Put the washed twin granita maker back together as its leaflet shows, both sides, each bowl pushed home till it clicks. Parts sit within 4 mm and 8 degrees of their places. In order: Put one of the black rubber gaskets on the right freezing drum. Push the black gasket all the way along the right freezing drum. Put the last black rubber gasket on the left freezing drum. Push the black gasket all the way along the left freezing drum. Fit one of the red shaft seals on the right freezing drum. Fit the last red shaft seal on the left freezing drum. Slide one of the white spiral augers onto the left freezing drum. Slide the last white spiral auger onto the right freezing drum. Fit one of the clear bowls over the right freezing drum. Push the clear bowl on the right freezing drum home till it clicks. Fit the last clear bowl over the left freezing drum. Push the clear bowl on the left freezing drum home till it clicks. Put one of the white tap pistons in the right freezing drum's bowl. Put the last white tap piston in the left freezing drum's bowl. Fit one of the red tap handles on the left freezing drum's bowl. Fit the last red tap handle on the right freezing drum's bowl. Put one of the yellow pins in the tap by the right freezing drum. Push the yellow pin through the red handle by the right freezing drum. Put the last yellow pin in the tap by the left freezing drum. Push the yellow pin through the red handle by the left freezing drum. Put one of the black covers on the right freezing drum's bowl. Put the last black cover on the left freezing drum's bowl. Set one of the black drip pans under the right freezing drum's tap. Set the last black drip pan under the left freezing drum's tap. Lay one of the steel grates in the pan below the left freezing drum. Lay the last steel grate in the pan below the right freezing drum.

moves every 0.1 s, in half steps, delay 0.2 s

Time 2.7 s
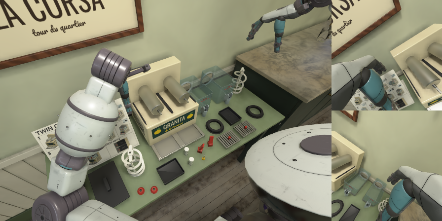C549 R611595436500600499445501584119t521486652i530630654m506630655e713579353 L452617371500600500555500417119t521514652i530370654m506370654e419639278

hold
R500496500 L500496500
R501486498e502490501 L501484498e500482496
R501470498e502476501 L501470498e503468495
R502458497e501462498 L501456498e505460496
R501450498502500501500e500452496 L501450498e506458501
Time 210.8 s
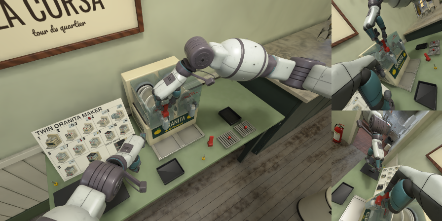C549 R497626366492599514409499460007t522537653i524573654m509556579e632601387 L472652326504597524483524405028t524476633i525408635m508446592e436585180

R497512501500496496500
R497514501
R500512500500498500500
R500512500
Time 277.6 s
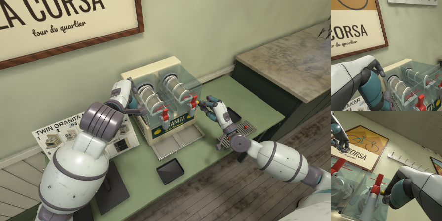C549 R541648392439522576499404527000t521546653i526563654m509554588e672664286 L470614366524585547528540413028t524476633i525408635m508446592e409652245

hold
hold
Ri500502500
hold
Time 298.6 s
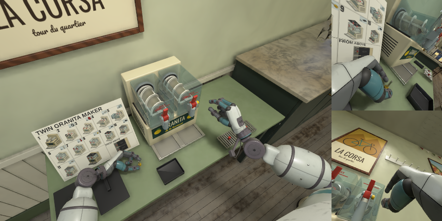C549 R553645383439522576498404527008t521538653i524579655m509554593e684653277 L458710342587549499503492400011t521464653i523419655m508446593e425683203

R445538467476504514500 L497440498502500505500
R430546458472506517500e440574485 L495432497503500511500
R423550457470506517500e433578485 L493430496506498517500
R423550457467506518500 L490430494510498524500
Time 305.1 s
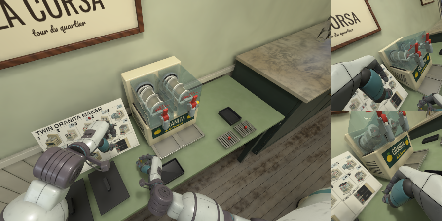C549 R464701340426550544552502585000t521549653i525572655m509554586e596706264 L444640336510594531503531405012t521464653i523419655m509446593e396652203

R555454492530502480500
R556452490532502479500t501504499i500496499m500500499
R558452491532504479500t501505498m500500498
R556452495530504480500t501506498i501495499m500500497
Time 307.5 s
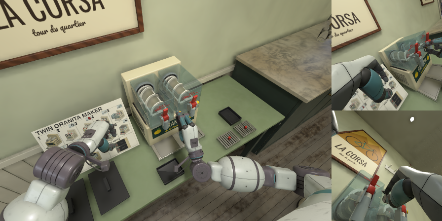C549 R512647370465502594509401506000t521549653i524572655m509555582e644676307 L444640336510595531503531405012t521464653i523419655m509446593e396652203

hold
hold
R497502501500508500500m500500501
R495502502500516500500
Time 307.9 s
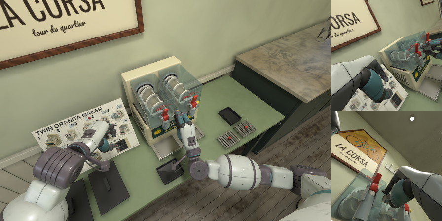C549 R510648372465502594510401506000t521549653i524572655m509555584e641677308 L444640336510594531503531405012t521464653i523419655m509446593e396652203

R490502501498526499500
R488500500498532499500
R488500500500534500500e424546480
R490500501500532500500e428538485
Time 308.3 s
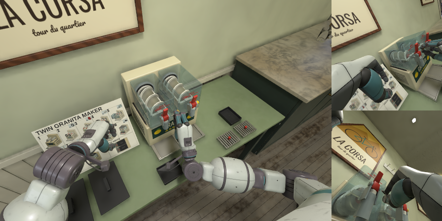C549 R509648373478503598510401505000t521549653i524572655m509555585e635682305 L444640336510595531503531405012t521464653i523419655m509446593e396652203

R490500501500524500500e442526488
R493500501500516500500
R495500497
R493500496
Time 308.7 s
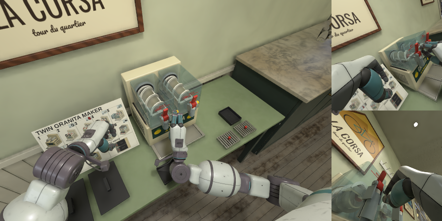C549 R508648373498503600511401503000t521549653i524572655m509555585e621690302 L444640336510594531503531405012t521464653i523419655m509446593e396652203

R493500496
R493500496
R491500495
R491500495
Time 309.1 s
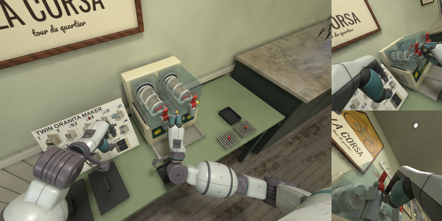C549 R506648373500503600511401503000t521549653i524572655m509555585e617691301 L444640336510595531503531405012t521464653i523419655m509446593e396652203

hold
hold
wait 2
R500500500500494500500
R503500499502488501500
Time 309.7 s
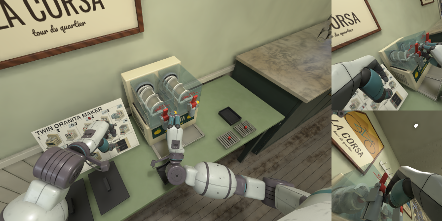C549 R505648372500503600511401503000t521549653i524572655m509555585e616692300 L444640336510594531503531405012t521464653i523419655m509446593e396652203

R504500500502480501500
R504500500503472499500e560468524
R506500501504468500500
R506502501504468500500
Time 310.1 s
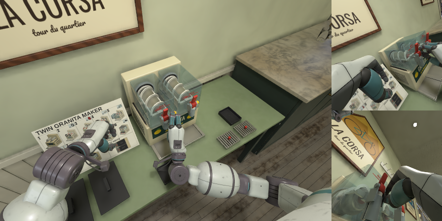C549 R505648372492502600511401503000t521549653i524572655m509555585e621690302 L444640336510594531503531405012t521464653i523419655m509446593e396652203

R506502501503466502500
R504500500502466501500
R505500503503466499500e558446532
R505502503504468500500
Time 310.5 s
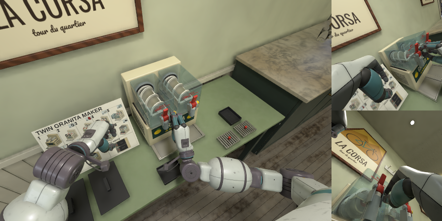C549 R505648372468499595511401503000t521549653i524572655m509555585e635681307 L444640336510594531503531405012t521464653i523419655m509446593e396652203

R505502503504470500500
R503500504502472501500
R503500504502478501500
R502500501502486501500t500502500
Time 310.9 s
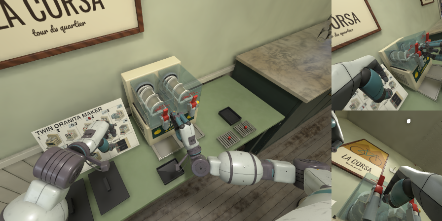C549 R505648372447497585510401503000t522549653i524572655m509555585e646671313 L444640336510594531503531405012t521464653i523419655m509446593e396652203

Rt500501500i500499500
R500500500501498498500t500499500i500501500
hold
Rt500499500i500501500
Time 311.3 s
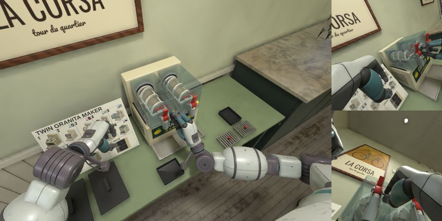C549 R505648372438496578511401503000t521549653i524572655m509555585e649666315 L444640336510594531503531405012t521464653i523419655m509446593e396652203

Rt500499500i500501500
Rt500497500i499503500
Rt500491500i499507500m500500502
Rt500488500i499509500m500500503
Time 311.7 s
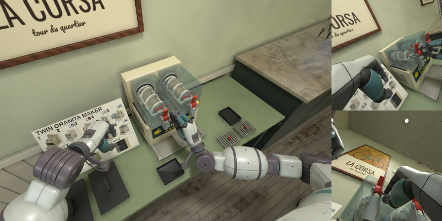C549 R505648372438496578510401503000t521548653i524574655m509555585e650665316 L444640336510594531503531405012t521464653i523419655m509446593e396652203

Rt500490500
Ri500502500m500500503
hold
R502500501m500500503
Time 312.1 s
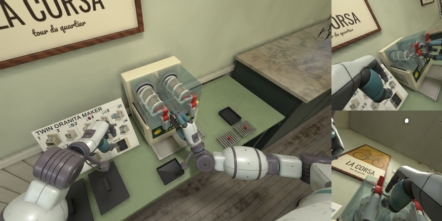C549 R505648372438496578510401503012t521536653i523582655m509555588e650665316 L444640336510594531503531405012t521464653i523419655m509446593e396652203

R510498506
R522498510m499500502e518478505
R527500513m499500502
R526500515t500502500i500499500
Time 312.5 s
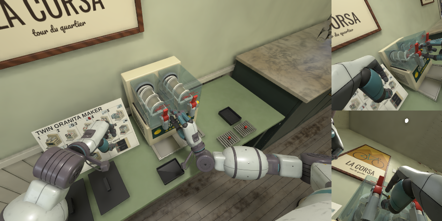C549 R506648372438496578510401503013t521535653i523582655m509555591e650665316 L444640336510594531503531405012t521464653i523419655m509446593e396652203

R519502511t500505500i500496500m500500501
R514504508
R510506506t500505500i500495500
R509504505t500504500i500495500
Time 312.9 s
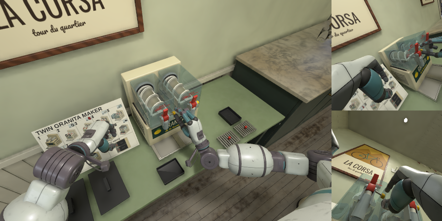C549 R511648375438496578510401503011t521536653i523581655m508554593e655660316 L444640336510594531503531405012t521464653i523419655m509446593e396652203

Rt500504500i501495500
Rt500504500i501495500
Rt500504500i501495500
Rt500504500i500495500
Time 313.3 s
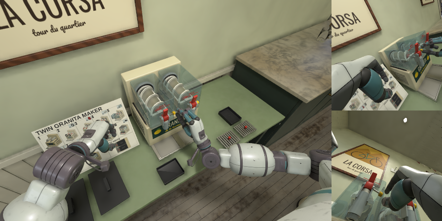C549 R513649376438496578510401503002t521542653i524575655m508554593e656659316 L444640336510594531503531405012t521464653i523419655m509446593e396652203

Rt500504500i500495500
Rt500505500i501495500
Rt500505500
Rt500503499i501496499m500500499
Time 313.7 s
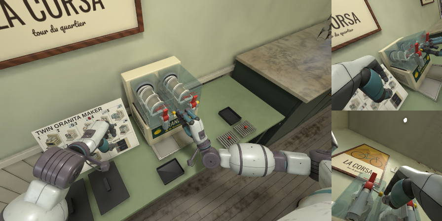C549 R513649376438496578510401503000t522547653i524569655m508554593e656660316 L444640336510594531503531405012t521464653i523419655m509446593e396652203

R499504502t500507498i501492498m500500496
R495508504t500504499i500495499
R492510502t500504499i500495499m500500496
R491508500t500503499i500497499m500500497
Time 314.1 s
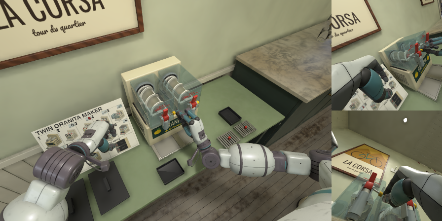C549 R513649376438496578510401503000t522549653i525566655m508555592e656660316 L444640336510594531503531405012t521464653i523419655m509446593e396652203

R491504495m500500499
R492498491t501505499i501496499m500500501
R491496488t501506499i501495499m501500500
R490496490m500500499
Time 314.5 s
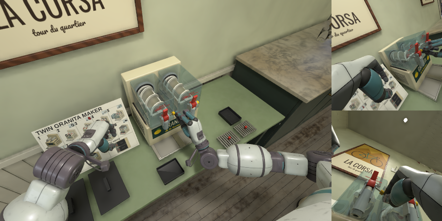C549 R511651376438496578510401503000t521549654i525566655m508555587e654661316 L444640336510595531503531405012t521464653i523419655m509446593e396652203

R488498489t500502499i501497499m500499500
R488498489m500500502
R489498491
R491500495t500504499i500496499m500500501
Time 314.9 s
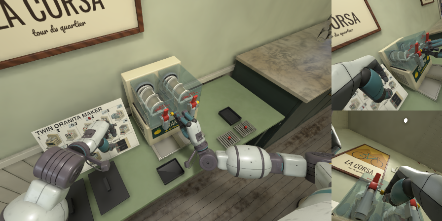C549 R510650374438496578510401503000t521550654i525566656m509555587e653663315 L444640336510595531503531405012t521464653i523419655m509446593e396652203

R493500496m500500498
R493500496m500500497
R493500496t501502499i501497499m500500498
Rt500502499i500498499m500500501
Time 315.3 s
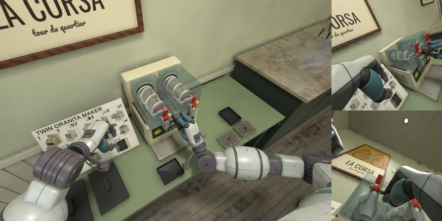C549 R507650372438496578510401503000t521550654i525566656m509554589e651664315 L444640336510594531503531405012t521464653i523419655m509446593e396652203

Ri500499500m500500503
Rm500500504
Rm500500503
Rt501504499i501498499
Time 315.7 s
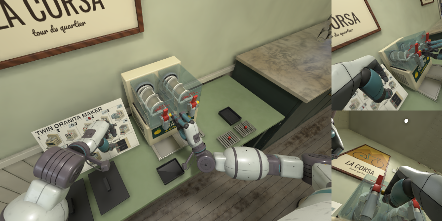C549 R507649372438496578510401503000t521548654i525565655m509554588e651665315 L444640336510595531503531405012t521464653i523419655m509446593e396652203

Rm500500499
Rm500500499
Rt500502499i500501500
Rm500500501
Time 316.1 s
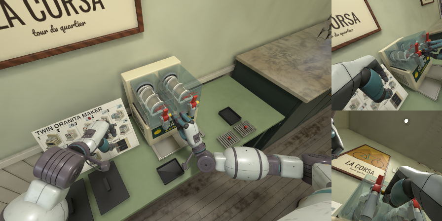C549 R507649372438496578510401503000t521549653i525565655m509554591e651665315 L444640336510595531503531405012t521464653i523419655m509446593e396652203

Rm500500502
Rt500503499i501500500
hold
Rt500504499
hold
Ri500499500m500500499
hold
Rt500505499i500498499
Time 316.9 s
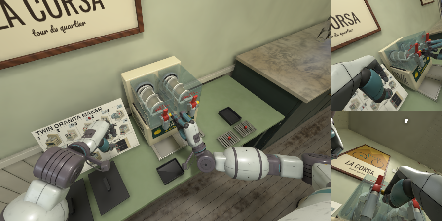C549 R507649372438496578510401503000t521549653i526565655m509554592e651665315 L444640336510595531503531405012t521464653i523419655m509446593e396652203

Ri500497499m500500498
Rt501504499m500500497
Rt500502499i501500500m500500499
Rt501502499i501500500m500500501
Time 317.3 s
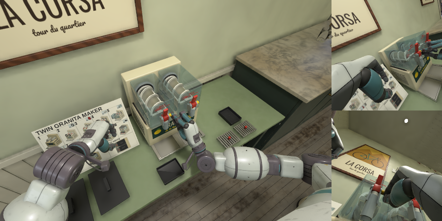C549 R507649372438496578510401503000t521549653i525565655m509554591e651665315 L444640336510595531503531405012t521464653i523419655m509446593e396652203

Rm500500502
Rt501503499i500499499
Rt500504499m499500500
Rt500503499m500500499
Ri501500500
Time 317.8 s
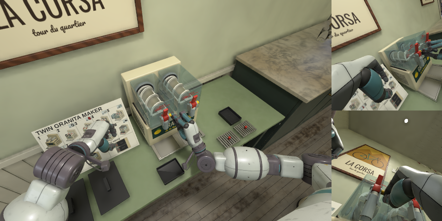C549 R507649372438496578510401503000t521549653i526565655m509554591e651665315 L444640336510595531503531405012t521464653i523419655m509446593e396652203

Ri500501500m500500501
Rm500500501
Ri500500499
hold
hold
hold
hold
Rt500503499
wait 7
Rt501502499i501501500
hold
Rt500503499
Rt500504499i500499500m500500499
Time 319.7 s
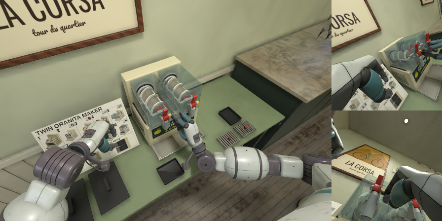C549 R507649372438496578510401503000t521548653i526565655m509554591e651665315 L444640336510595531503531405012t521464653i523419655m509446593e396652203

Rm500500498
Ri500498499m500500498
Rt501504499m500500497
Lt500503500i500496501m500500502
